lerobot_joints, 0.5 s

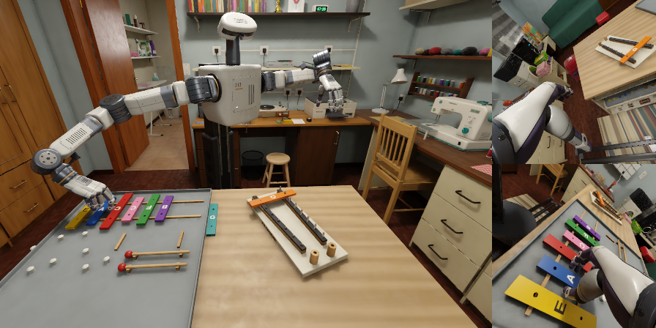R joints 106 124 -120 62 124 -86 -116, 96 -698 31, 0 0 -100, 65 76 0, 38, tips 15 20 125, 24 73 126, 7 73 126, -10 40 66, -22 39 59. L joints 99 68 -76 129 -94 75 -144, 451 201 309, 0 0 -100, -88 48 0, 96, tips 15 12 123, 21 -106 124, 4 -106 125, -13 -107 122, -28 -104 102. Torso joints 708. Base. Camera 935 -762 533, -65 62 -45, 69 72 -1
{"right_j1.pos": 106.5, "right_j2.pos": 124.1, "right_j3.pos": -120.1, "right_j4.pos": 62.0, "right_j5.pos": 124.2, "right_j6.pos": -86.2, "right_j7.pos": -116.0, "right_grip.pos": 39, "right_thumb_x.pos": 14.7, "right_thumb_y.pos": 20.3, "right_thumb_z.pos": 125.0, "right_index_x.pos": 24.1, "right_index_y.pos": 73.2, "right_index_z.pos": 125.7, "right_middle_x.pos": 6.6, "right_middle_y.pos": 73.0, "right_middle_z.pos": 125.7, "right_ring_x.pos": -10.1, "right_ring_y.pos": 40.1, "right_ring_z.pos": 65.8, "right_little_x.pos": -21.6, "right_little_y.pos": 38.8, "right_little_z.pos": 59.4, "left_j1.pos": 98.9, "left_j2.pos": 67.7, "left_j3.pos": -75.9, "left_j4.pos": 129.2, "left_j5.pos": -94.3, "left_j6.pos": 74.5, "left_j7.pos": -144.2, "left_grip.pos": 100, "left_thumb_x.pos": 15.0, "left_thumb_y.pos": 12.0, "left_thumb_z.pos": 123.1, "left_index_x.pos": 21.1, "left_index_y.pos": -105.6, "left_index_z.pos": 124.2, "left_middle_x.pos": 4.0, "left_middle_y.pos": -106.2, "left_middle_z.pos": 125.3, "left_ring_x.pos": -12.6, "left_ring_y.pos": -106.9, "left_ring_z.pos": 121.5, "left_little_x.pos": -28.2, "left_little_y.pos": -104.4, "left_little_z.pos": 102.2, "t1.pos": 708.1, "forward.pos": 0.0, "left.pos": 0.0, "turn_left.pos": 0.0}

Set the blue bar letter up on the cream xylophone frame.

{"right_j1.pos": 107.9, "right_j2.pos": 123.9, "right_j3.pos": -122.0, "right_j4.pos": 61.0, "right_j5.pos": 124.2, "right_j6.pos": -85.5, "right_j7.pos": -116.5, "right_grip.pos": 13, "right_thumb_x.pos": 15.8, "right_thumb_y.pos": 32.3, "right_thumb_z.pos": 123.3, "right_index_x.pos": 23.2, "right_index_y.pos": 65.1, "right_index_z.pos": 124.9, "right_middle_x.pos": 6.6, "right_middle_y.pos": 65.1, "right_middle_z.pos": 124.9, "right_ring_x.pos": -10.2, "right_ring_y.pos": 40.0, "right_ring_z.pos": 65.5, "right_little_x.pos": -21.1, "right_little_y.pos": 38.8, "right_little_z.pos": 58.9, "left_j1.pos": 98.9, "left_j2.pos": 67.6, "left_j3.pos": -75.9, "left_j4.pos": 129.2, "left_j5.pos": -94.4, "left_j6.pos": 74.5, "left_j7.pos": -144.2, "left_grip.pos": 100, "left_thumb_x.pos": 15.0, "left_thumb_y.pos": 12.0, "left_thumb_z.pos": 123.1, "left_index_x.pos": 21.1, "left_index_y.pos": -105.6, "left_index_z.pos": 124.2, "left_middle_x.pos": 4.0, "left_middle_y.pos": -106.2, "left_middle_z.pos": 125.3, "left_ring_x.pos": -12.6, "left_ring_y.pos": -106.9, "left_ring_z.pos": 121.5, "left_little_x.pos": -28.2, "left_little_y.pos": -104.4, "left_little_z.pos": 102.2, "t1.pos": 708.1, "forward.pos": -0.1, "left.pos": -0.1, "turn_left.pos": 0.0}
